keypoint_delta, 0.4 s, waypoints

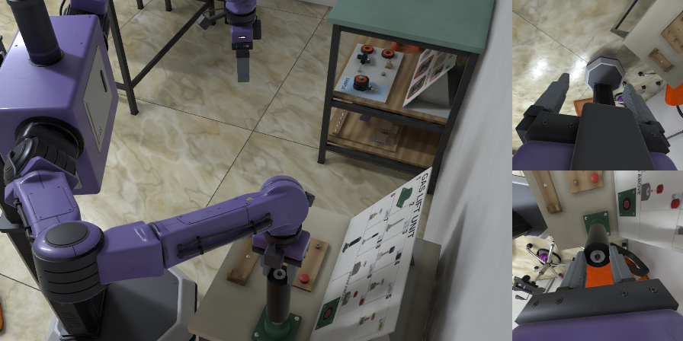R 38 867 546, 0 100 0, 92 0 -38, 40. L -40 755 1072, 0 100 0, 6 0 -100, 94. Base. Camera 1106, -1 73 69, 100 1 0

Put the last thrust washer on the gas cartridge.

R506480509495500502504500499 L500500500 B500500500
